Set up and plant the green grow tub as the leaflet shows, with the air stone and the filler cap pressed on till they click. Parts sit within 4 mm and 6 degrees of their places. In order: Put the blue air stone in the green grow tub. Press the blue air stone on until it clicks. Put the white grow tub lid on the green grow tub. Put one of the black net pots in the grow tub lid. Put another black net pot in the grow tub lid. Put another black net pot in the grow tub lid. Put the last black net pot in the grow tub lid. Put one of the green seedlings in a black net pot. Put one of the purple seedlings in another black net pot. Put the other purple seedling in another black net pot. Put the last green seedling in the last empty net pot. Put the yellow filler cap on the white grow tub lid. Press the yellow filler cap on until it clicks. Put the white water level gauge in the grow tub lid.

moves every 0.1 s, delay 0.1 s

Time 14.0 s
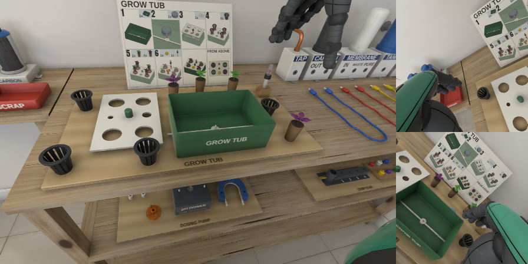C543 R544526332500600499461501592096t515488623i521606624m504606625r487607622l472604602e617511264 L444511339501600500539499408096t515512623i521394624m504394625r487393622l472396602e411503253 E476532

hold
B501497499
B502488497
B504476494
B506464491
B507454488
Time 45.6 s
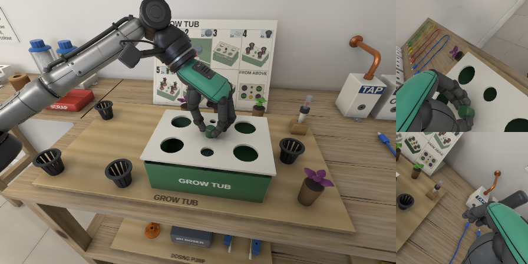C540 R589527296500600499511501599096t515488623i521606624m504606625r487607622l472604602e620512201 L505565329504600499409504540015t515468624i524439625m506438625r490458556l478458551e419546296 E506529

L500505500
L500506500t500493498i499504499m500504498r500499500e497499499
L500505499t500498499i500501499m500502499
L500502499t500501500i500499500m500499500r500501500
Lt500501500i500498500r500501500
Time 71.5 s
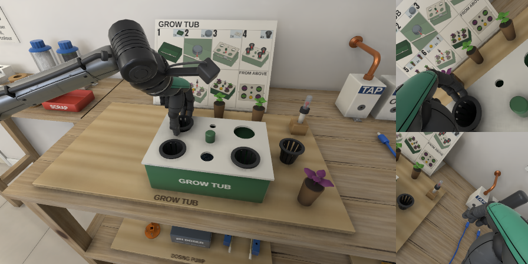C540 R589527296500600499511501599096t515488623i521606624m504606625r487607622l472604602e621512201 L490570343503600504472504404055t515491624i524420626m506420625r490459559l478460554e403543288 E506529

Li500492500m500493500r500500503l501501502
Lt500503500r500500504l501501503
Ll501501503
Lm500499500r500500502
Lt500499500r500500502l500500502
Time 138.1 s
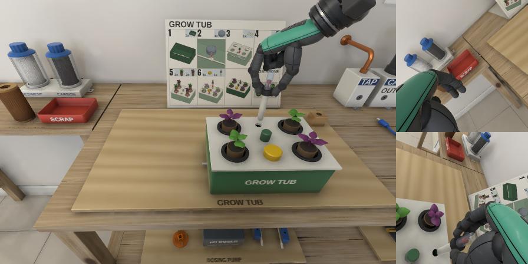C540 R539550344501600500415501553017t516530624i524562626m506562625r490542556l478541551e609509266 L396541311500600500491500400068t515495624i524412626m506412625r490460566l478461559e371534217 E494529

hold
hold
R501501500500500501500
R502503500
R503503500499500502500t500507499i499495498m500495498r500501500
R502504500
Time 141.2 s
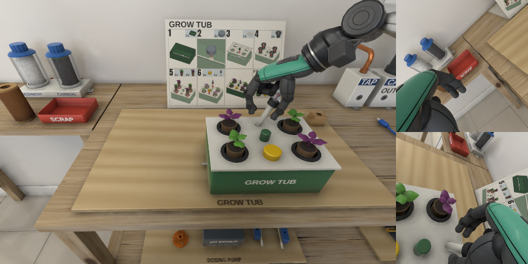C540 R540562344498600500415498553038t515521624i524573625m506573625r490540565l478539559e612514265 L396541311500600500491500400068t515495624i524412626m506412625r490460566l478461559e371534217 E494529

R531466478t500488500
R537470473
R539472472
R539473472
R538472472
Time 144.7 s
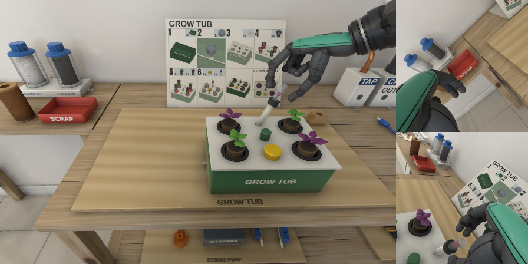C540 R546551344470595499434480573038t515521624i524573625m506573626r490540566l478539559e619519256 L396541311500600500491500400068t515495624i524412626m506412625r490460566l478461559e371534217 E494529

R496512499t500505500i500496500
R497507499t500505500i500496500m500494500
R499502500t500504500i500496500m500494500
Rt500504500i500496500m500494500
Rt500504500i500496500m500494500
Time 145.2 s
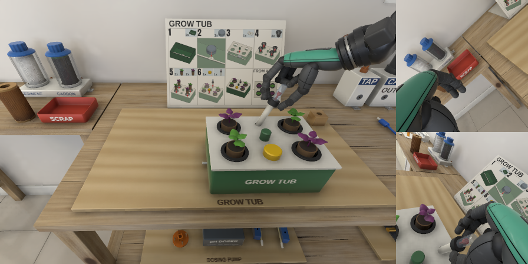C540 R544557344470595499434480573024t515527624i524567625m506565626r490540566l478539559e619520256 L396541311499600500491500400068t515495624i524412626m506412625r490460566l478461559e371534217 E494529

Rt500499500i500496500m500499499
Ri500496500
Ri500495500
Ri500495500
Rt500504499i500500499
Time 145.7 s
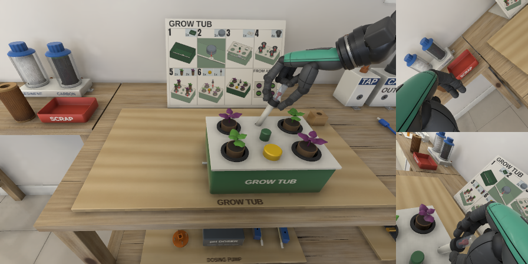C540 R544557344470595499434480573020t515527625i524561625m506562625r490540566l478539559e619520256 L396541311500600500491500400068t515495624i524412626m506412625r490460566l478461559e371534217 E494529

Rt500508498i499500499m500498499r500500498l501500498
Rt500507499r500500497
R498499500500500497500i500498500m500498500l501500497
R496499500500500494500i500497499r500500497
R493498500500500491500t501505499i500496499m500497499l500501498
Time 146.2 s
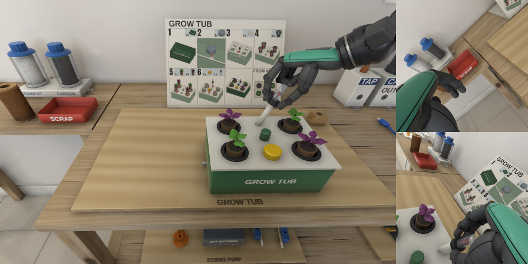C540 R544557344471596499434481573018t515529624i524562625m506562625r490540563l479539557e618520257 L396541311499600500491500400068t515495624i524412626m506412625r490460566l478461559e371534217 E494529

R491498499500500490500r500501497l500501498
R490498499501500489500t501506499m500496499
R490499500501500488500m500497499r500501498l500501498e489486510
R491499500500500489500
R493499500500500491500
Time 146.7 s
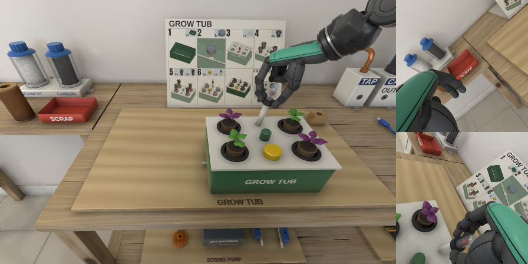C540 R541556344490599500432493573018t515529625i524561625m506562625r490541560l479540554e614512261 L396541311499600500491500400068t515495624i524412626m506412625r490460566l478461559e371534217 E494529

R494499500501500493500
R496499500501500495500
hold
hold
R500500499
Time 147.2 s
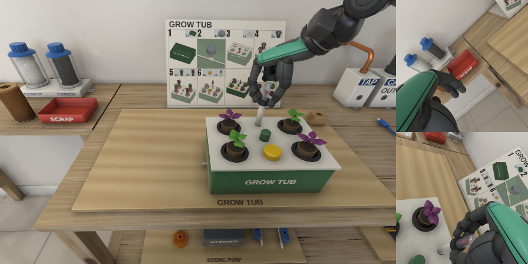C540 R538556344501600500431501573018t515529625i524561625m506562625r490541559l478541553e610508264 L396541311499600500491500400068t515495624i524412626m506412625r490460566l478461559e371534217 E494529

hold
hold
R501501499
R501503499501500501500
R501507499
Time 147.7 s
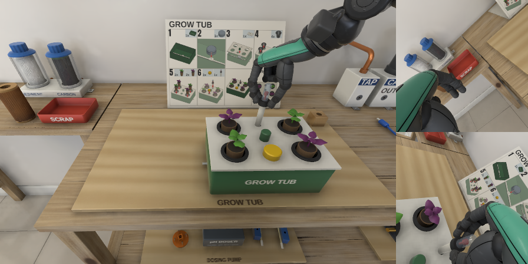C540 R538557344501600500431501573018t515529625i524561625m506562625r490541559l478541553e610508263 L396541311500600500491500400068t515495624i524412626m506412625r490460566l478461559e371534217 E494529

R501511499
R500513500
R500512500
R500507500
hold
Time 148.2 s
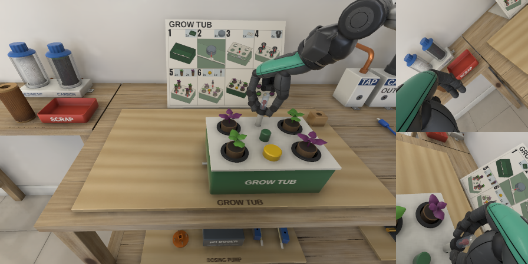C540 R539563344501600501431500573018t515529625i524561625m506562625r490541559l478541553e611510263 L396541311500600500491500400068t515495624i524412626m506412625r490460566l478461559e371534217 E494529

R500500499
hold
R500501500
R500505500
R501510500
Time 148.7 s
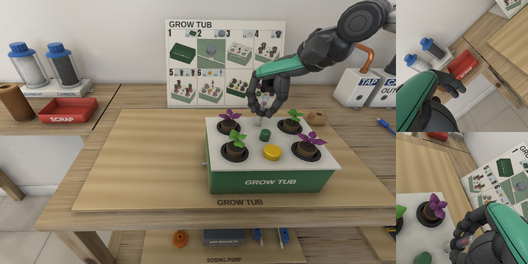C540 R539563344500600501431500573018t515529625i524561625m506562625r490541559l478541553e611510263 L396541311500600500491500400068t515495624i524412626m506412625r490460566l478461559e371534217 E494529

R501513500
R500513500
R500511500
R500510500t501505499i499498500r500501499
R500507500t500502500i500499500m500499500r500500499
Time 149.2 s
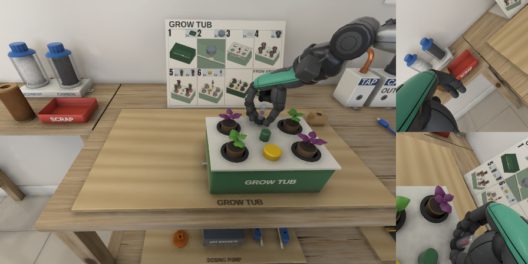C540 R539569344501600501431500573018t515529625i524561625m506562625r490541559l478541553e611512264 L396541311499600500491500400068t515495624i524412626m506412625r490460566l478461559e371534217 E494529

R500504500t500499500i500501500m500501500r500499500
Rt500499500m500502500r500500501
Rt500498500i500502500m500502500
Rt500497500i500503500m500502500
Rt500493500i500506500m500506500r500500501l500500501
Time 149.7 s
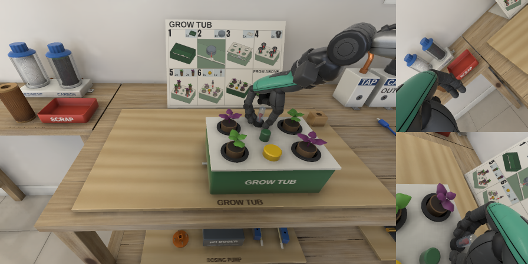C540 R539571344501600501431500573021t515528625i524563625m506564625r490541559l478541553e611512264 L396541311500600500491500400068t515495624i524412626m506412625r490460566l478461559e371534217 E494529

Rt500490500i500508500m500508500r500500502l500498503
Rt500490500r500500503
Rr500500503l501499503
Rt499496500l501499502
R501498500r500500502l501500502
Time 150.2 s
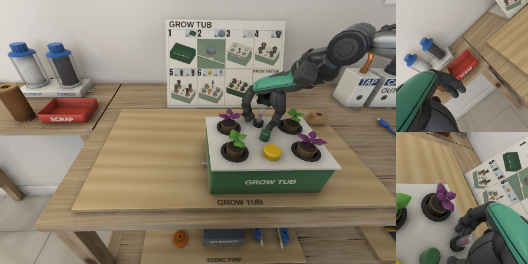C540 R539571344501600501431500573039t515518624i524572625m506572625r490541563l479539557e611512264 L396541311500600500491500400068t515495624i524412626m506412625r490460566l478461559e371534217 E494529

R501490500t499499500r500500502l500500502
R501478500t500498500i500504500m500504500
R502465497t500494500i500509500m500509500r500499501
R507458494t500489500i500514500m500514500r500499501
R519460486t500489500i500513500m500513500
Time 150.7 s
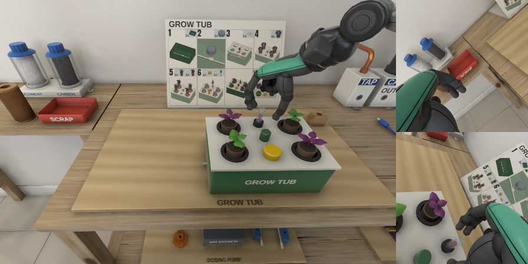C540 R539563344500600501431500573046t515515624i524576626m506576625r490541565l479539559e612510263 L396541311499600500491500400068t515495624i524412626m506412625r490460566l478461559e371534217 E494529

R531466478
R538470473
R540471472
R540472472
R539472472
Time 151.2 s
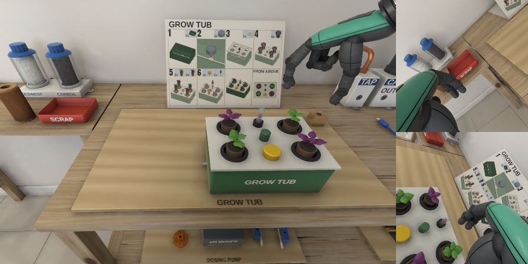C540 R557543331500600502431499573070t515504624i524589626m506589625r490540566l479539559e620516250 L396541311500600500491500400068t515495624i524412626m506412625r490460566l478461559e371534217 E494529

R537472473
R535474475
R529480480
R520486486499500498500
R510493493
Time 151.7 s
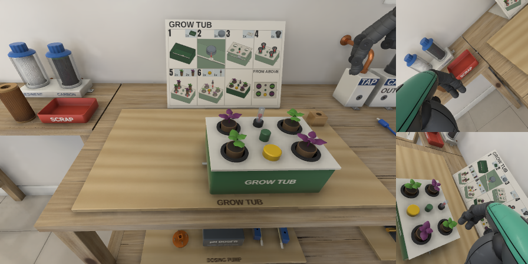C540 R574530319500600501431499573070t515504624i524589626m506589625r490540566l479539559e625527241 L396541311500600500491500400068t515495624i524412626m506412625r490460566l478461559e371534217 E494529

R503497498
R500499500500500500500
hold
hold
hold
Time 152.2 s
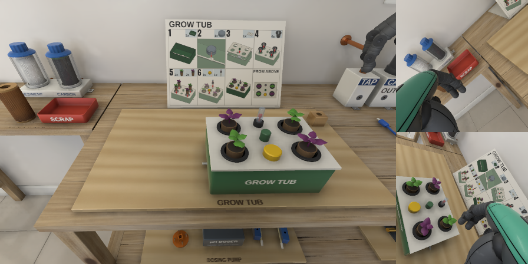C540 R576529317501600501431500573070t515504624i524589626m506589625r490540566l479539559e626528240 L396541311500600500491500400068t515495624i524412626m506412625r490460566l478461559e371534217 E494529

hold
hold
R500500500
hold
hold
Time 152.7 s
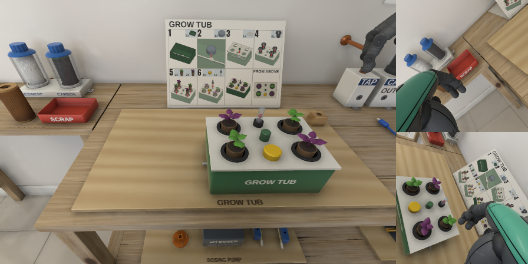C540 R576529317501600501431500573070t515504624i524589626m506589625r490540566l479539559e626528240 L396541311500600500491500400068t515495624i524412626m506412625r490460566l478461559e371534217 E494529

done
